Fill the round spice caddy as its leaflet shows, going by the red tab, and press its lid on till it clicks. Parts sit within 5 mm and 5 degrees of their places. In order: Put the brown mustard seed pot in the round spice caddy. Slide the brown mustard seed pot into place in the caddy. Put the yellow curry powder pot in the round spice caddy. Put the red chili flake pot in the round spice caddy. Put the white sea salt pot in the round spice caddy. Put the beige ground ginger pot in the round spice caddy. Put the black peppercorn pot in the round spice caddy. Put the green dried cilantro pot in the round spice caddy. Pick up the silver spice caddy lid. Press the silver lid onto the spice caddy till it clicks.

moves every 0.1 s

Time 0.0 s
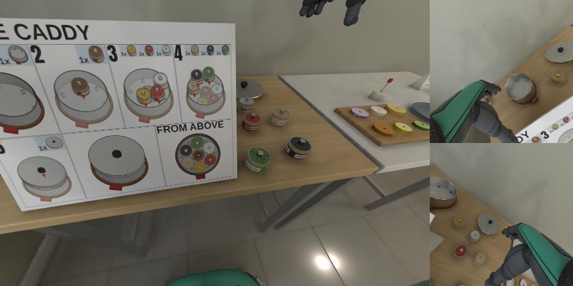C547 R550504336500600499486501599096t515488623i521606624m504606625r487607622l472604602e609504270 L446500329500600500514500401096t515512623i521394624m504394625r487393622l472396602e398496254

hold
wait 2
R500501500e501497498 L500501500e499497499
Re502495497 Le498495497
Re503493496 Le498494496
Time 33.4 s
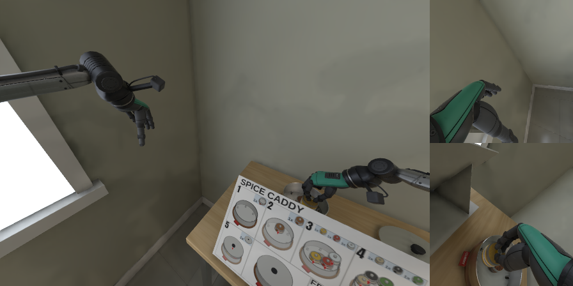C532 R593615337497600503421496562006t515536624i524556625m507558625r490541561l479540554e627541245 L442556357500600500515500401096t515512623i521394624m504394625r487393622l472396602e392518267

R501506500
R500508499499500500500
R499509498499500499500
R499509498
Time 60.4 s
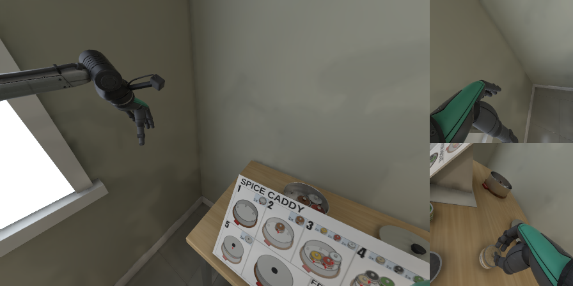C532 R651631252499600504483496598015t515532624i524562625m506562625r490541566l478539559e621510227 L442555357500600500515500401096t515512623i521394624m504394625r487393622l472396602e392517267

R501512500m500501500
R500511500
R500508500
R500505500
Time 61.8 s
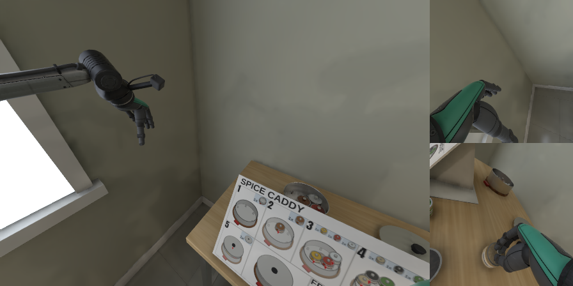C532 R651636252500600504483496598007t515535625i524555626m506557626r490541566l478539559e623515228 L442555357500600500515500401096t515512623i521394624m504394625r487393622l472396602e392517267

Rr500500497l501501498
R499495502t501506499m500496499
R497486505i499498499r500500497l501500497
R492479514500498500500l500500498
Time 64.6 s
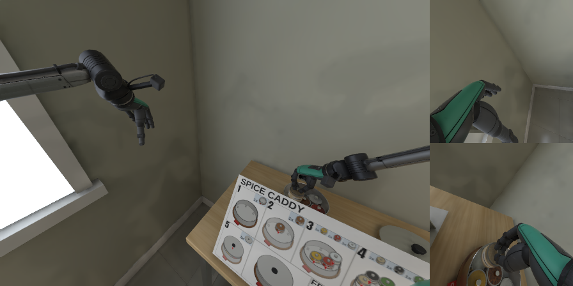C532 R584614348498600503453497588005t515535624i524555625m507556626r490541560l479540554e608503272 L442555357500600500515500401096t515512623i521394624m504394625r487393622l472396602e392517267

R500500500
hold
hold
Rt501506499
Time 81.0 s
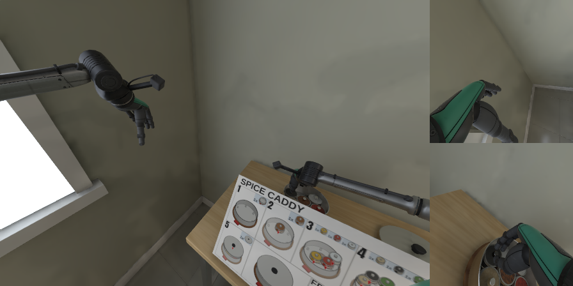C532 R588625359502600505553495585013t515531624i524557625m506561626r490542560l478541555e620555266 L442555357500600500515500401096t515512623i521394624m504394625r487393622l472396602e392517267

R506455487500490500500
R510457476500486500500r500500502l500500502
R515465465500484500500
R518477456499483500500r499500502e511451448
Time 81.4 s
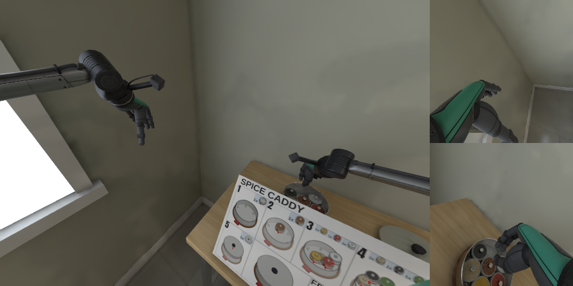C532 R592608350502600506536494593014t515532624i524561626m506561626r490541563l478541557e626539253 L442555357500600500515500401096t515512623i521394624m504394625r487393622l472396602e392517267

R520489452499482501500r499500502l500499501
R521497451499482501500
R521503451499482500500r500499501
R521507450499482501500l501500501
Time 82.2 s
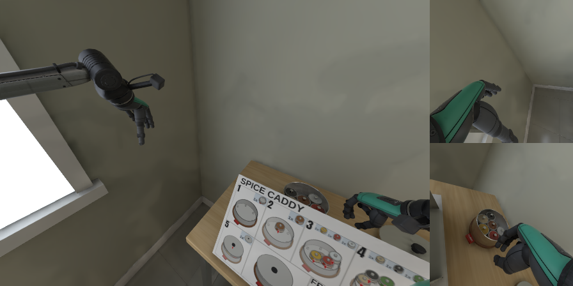C532 R609608309499600505488495599014t515532624i524561626m506561626r490540566l479540560e615499228 L442555357500600500515500401096t515512623i521394624m504394625r487393622l472396602e392517267

R521509451499489500500e482472518
R521509450499490501500
R521510449499492501500
R521511448499494500500
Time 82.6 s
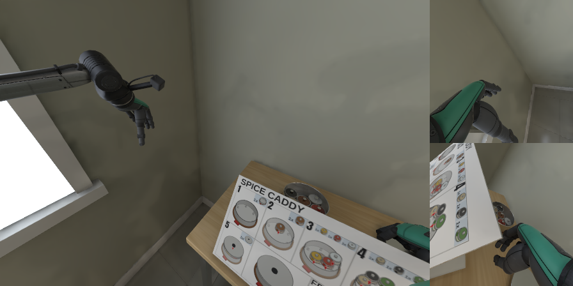C532 R618612288498600505474495596014t515532624i524561626m506561626r490540566l479540560e610491232 L442555357500600500515500401096t515512623i521394624m504394625r487393622l472396602e392517267

R515511450499495500500
R502513451
R488515453499498500500
R477517456
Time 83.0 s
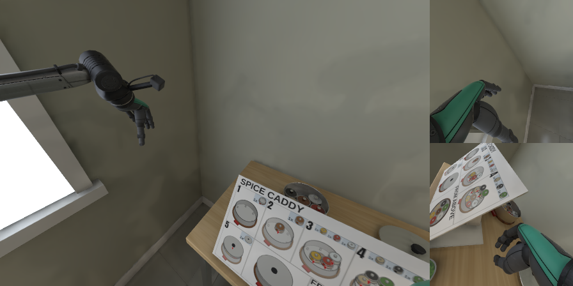C532 R619618268498600505469495595014t515532624i524561626m506561626r490540566l479540560e610492227 L442555357500600500515500401096t515512623i521394624m504394625r487393622l472396602e392517267

R471517459
R468517460
R470516463e504509492
R474515468e508510506
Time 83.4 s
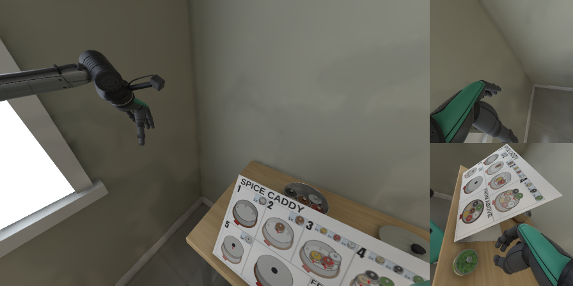C532 R607625251499600505469495595014t515532624i524561626m506561626r490540566l479540560e611496220 L442555357500600500515500401096t515512623i521394624m504394625r487393622l472396602e392517267

R480513474499499500500e511511513
R485511481e510511510
R490508488499499500500
R495504494
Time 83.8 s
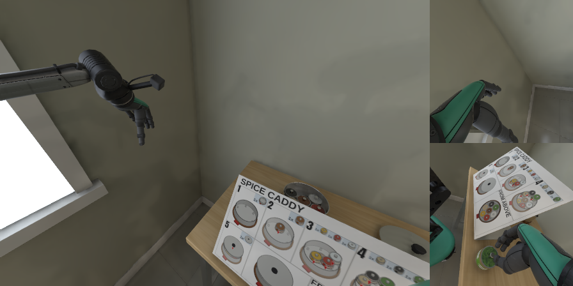C532 R600629242499600504467496594014t515532624i524561626m506561626r490540566l479540560e615500223 L442555357500600500515500401096t515512623i521394624m504394625r487393622l472396602e392517267

hold
R500500499
R500500500
hold
hold
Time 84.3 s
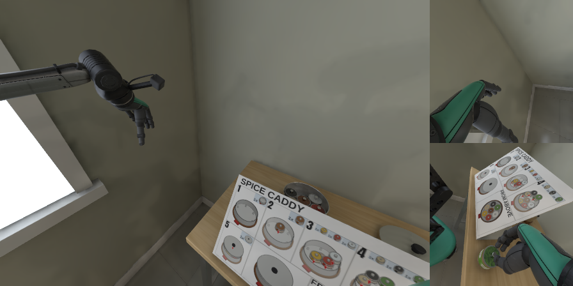C532 R600630241499600504467496594014t515532624i524561626m506561626r490540566l479540560e615500223 L442555357500600500515500401096t515512623i521394624m504394625r487393622l472396602e392517267

hold
R500505500t500499500i499502500m500502500
R500511500
R500513500
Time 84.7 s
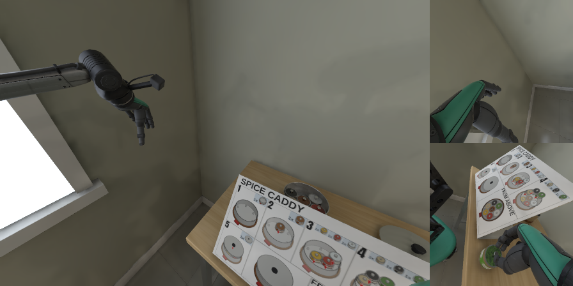C532 R600633241499600504467496594016t515532624i523562626m506563626r490540566l479540560e617502223 L442555357500600500515500401096t515512623i521394624m504394625r487393622l472396602e392517267

R501511499t500499500
R500508499
R500505500
hold
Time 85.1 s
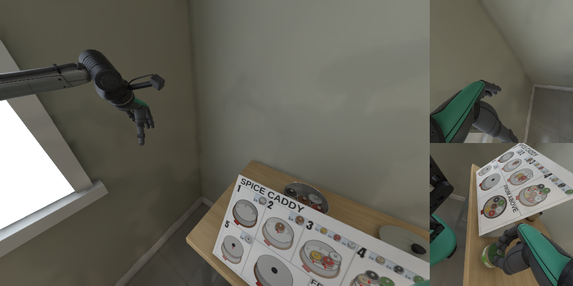C532 R600636241499600504467496594017t515531624i523563626m506563626r490540566l479540560e618506222 L442555357500600500515500401096t515512623i521394624m504394625r487393622l472396602e392517267

R500501500500500501500
hold
hold
Rt500502500i500497500m500496500
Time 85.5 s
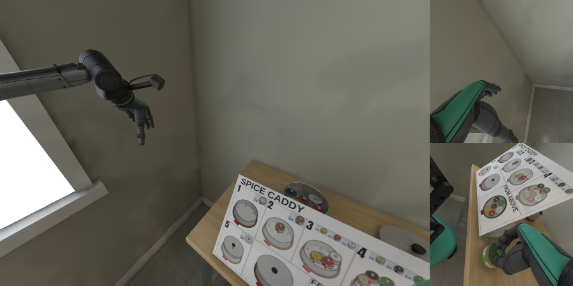C532 R600636241498600504467496594017t515531624i523563626m506563626r490540566l479540560e619507223 L442555357500600500515500401096t515512623i521394624m504394625r487393622l472396602e392517267

Rt500504500i500495500m500494500
Rt500504500i500494500m500494500
Rt500504500i500494500m500494500
Rt500504500i500494500m500499499
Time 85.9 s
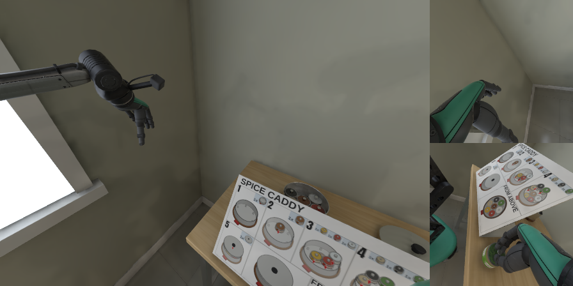C532 R600636241498600504467496594007t515534625i524556626m507557626r490540566l479540560e619507223 L442555357500600500515500401096t515512623i521394624m504394625r487393622l472396602e392517267

Rt500501500i500494500
Rt500504499i500498499m500496498l500500499
Rt501505498m499494498r500500497l500500498
R501499500l500500497
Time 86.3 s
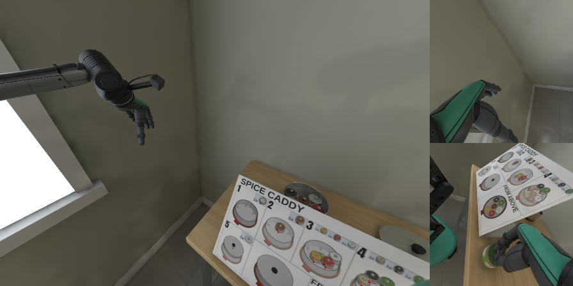C532 R600636241498600504467496594005t515535624i524554626m506556625r490540564l479540558e619507223 L442555357500600500515500401096t515512623i521394624m504394625r487393622l472396602e392517267

R503491502500499500500t500504499m500496499r500500497
R507483505500498500500m500497499r500501497l500500498
R517480513500496500500i499498499
R528480522501494500500l501501498
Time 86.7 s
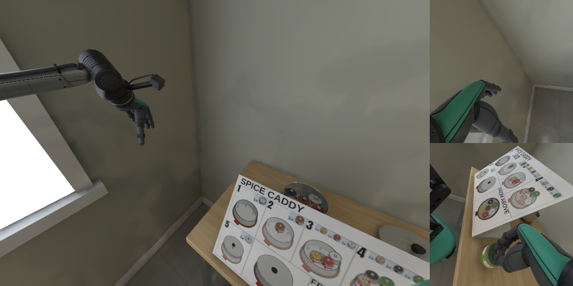C532 R605629245498600504463496593005t516535625i524554625m506556626r490541561l478540556e616501225 L442555357500600500515500401096t515512623i521394624m504394625r487393622l472396602e392517267

R536482529501491500500t500505498r500501499
R540484532500489500500
R540485534500488500500
R534485536500487499500t499505499
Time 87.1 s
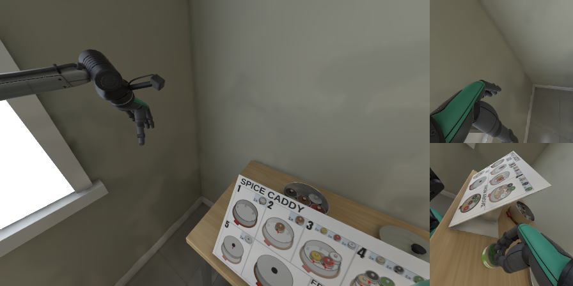C532 R621622259497600503448496585005t516535624i523554625m506556626r490542560l479541554e614497235 L442555357499600500515500401096t515512623i521394624m504394625r487393622l472396602e392517267

R516487542500487499500
R498488548501488500500
R489489552501489500500
R488488553500490499500
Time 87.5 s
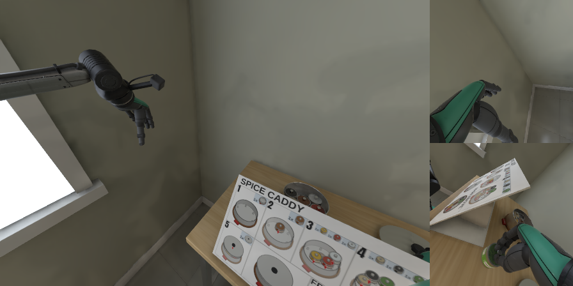C532 R621618280497600503434496575005t515535624i523554625m506556626r490542560l479541554e613495243 L442555357499600500515500401096t515512623i521394624m504394625r487393622l472396602e392517267

R488488553500491499500
R488489552501493500500
R488489552501495500500
R488489552501496500500
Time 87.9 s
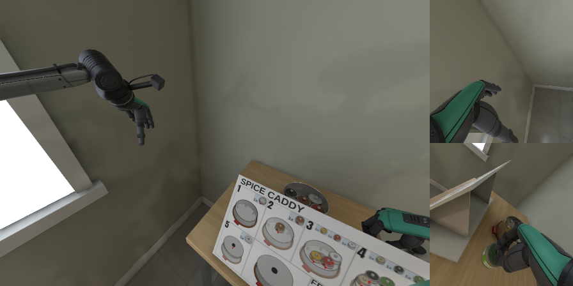C532 R616613302497600502427496568005t515535624i523554625m506556626r490542560l479541554e612495251 L442555357499600500515500401096t515512623i521394624m504394625r487393622l472396602e392517267

R488488552
R488489552
R488490553501502500500e494505524
R488491553501503500500e493505526
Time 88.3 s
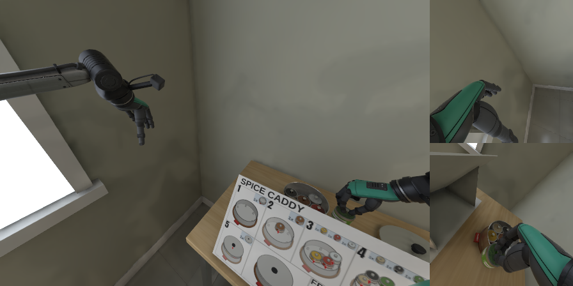C532 R611609325497600502427496568005t515535624i523554625m506556626r490542560l479541554e610497261 L442555357499600500515500401096t515512623i521394624m504394625r487393622l472396602e392517267

R488492552501503500500e492507527
R488493552501504500500
R488497552501505500500
R489499551501504499500
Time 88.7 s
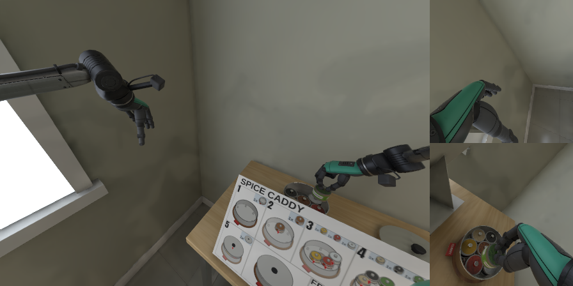C532 R605608347497600502431496572005t515535624i523554625m506556626r490542560l479541554e606501273 L442555357499600500515500401096t515512623i521394624m504394625r487393622l472396602e392517267

R491506545501503499500
R493511536501503500500
R496515523
R499515512
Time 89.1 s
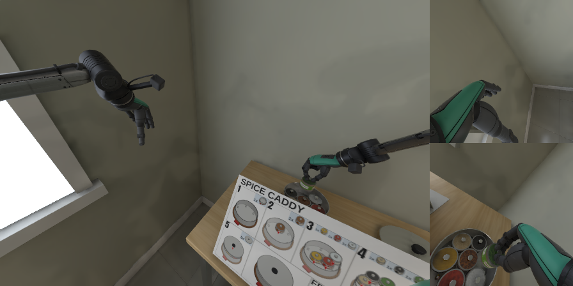C532 R602613360497600502433496574005t515535624i523554625m506556626r490542560l479541554e602509284 L442555357500600500515500401096t515512623i521394624m504394625r487393622l472396602e392517266

R500510504
hold
R501500499
hold
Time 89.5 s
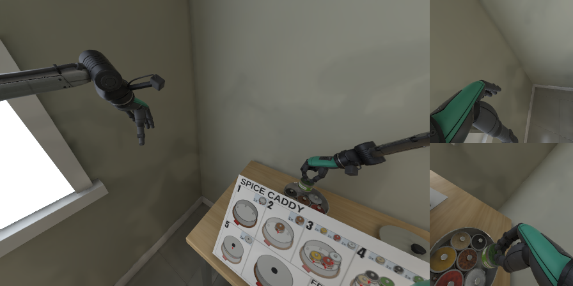C532 R602615361497600503433496574005t515535624i523554625m506556626r490542560l479541554e603512285 L442555357500600500515500401096t515512623i521394624m504394625r487393622l472396602e392517267

R500500500
hold
hold
hold
R500501501
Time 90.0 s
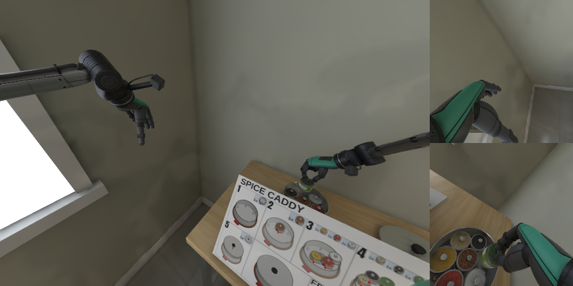C532 R602615361497600503433496574005t515535624i523554625m506556626r490542560l479541554e603512285 L442555357500600500515500401096t515512623i521394624m504394625r487393622l472396602e392517267

R499504502501500499500
R500507502
R500508502
R501509502
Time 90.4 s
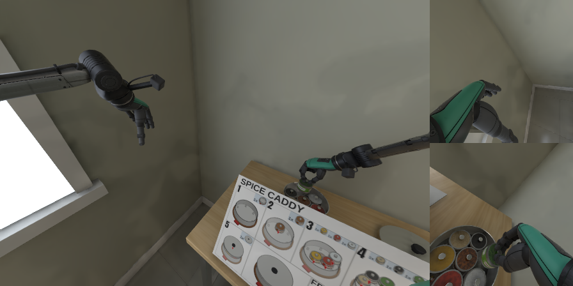C532 R602618362498600504433496574005t515535624i523554625m506556626r490542560l479541554e603514286 L442555357500600500515500401096t515512623i521394624m504394625r487393622l472396602e392517267

R501509502
R500511501
R500513499
R500514499
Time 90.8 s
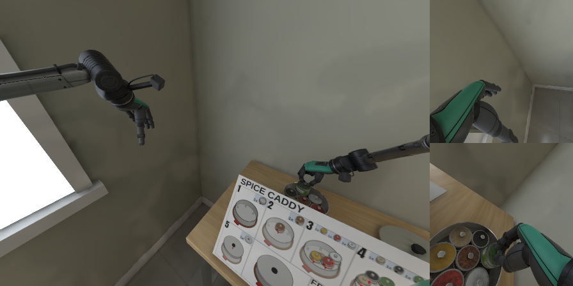C532 R602623362498600504433496574005t515535624i523554625m506556626r490542560l479541554e603518288 L442555357500600500515500401096t515512623i521394624m504394625r487393622l472396602e392517267

R501515499
R500515500
R500514500
R500512500
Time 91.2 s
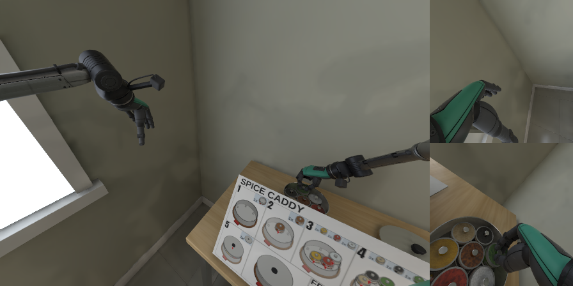C532 R602630362498600504433496574005t515535624i523554625m506556626r490542560l479541554e604523289 L442555357500600500515500401096t515512623i521394624m504394625r487393622l472396602e392517267

R500509500
R500505499
hold
hold
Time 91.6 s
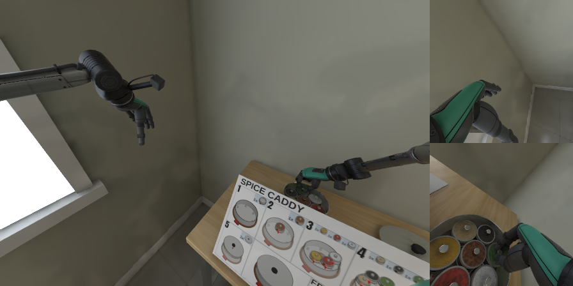C532 R603631363498600504433496574005t515535624i523554625m506556626r490542560l479541554e604525289 L442555357500600500515500401096t515512623i521394624m504394625r487393622l472396602e392517267

hold
Rt500504499i500499500m500498500
Rt500501500m500499500
Rt500499500i500501500m500501500
R500501500t500498500
Rt500498500i500502500m500502500
Rt500497500i500503500m500503500
Rt500496500
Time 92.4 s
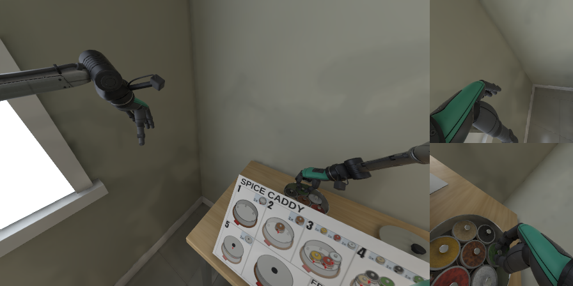C532 R603631362498600504433496574009t515534624i524557625m506558626r490542560l479541554e604525289 L442555357500600500515500401096t515512623i521394624m504394625r487393622l472396602e392517267

hold
R500498500t500496501m500503500
R500488500
R503477499t500499500
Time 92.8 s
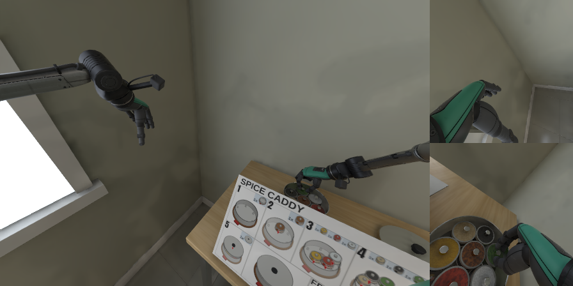C532 R603628362498600504433496574015t515530625i524558625m506561626r490542560l479541554e604524289 L442555357500600500515500401096t515512623i521394624m504394625r487393622l472396602e392517267

R516475489500504500500t500502500i500502500m500501500r500500502l500500502e504478488
R531480477500508500500t500503500r500499503
R540484470499511500500i500502500r500498503
R543487468499513500500m500499500r500499503l500500502
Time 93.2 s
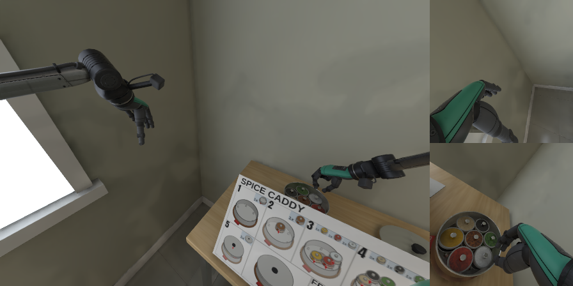C532 R616620353499600504442496582014t515532625i524560625m506562626r490540563l479541557e608515280 L442555357500600500515500401096t515512623i521394624m504394625r487393622l472396602e392517267

R545491466499515501500
R545496466499516501500r500500502
R544500466499516500500l500499501
R543504466499517500500
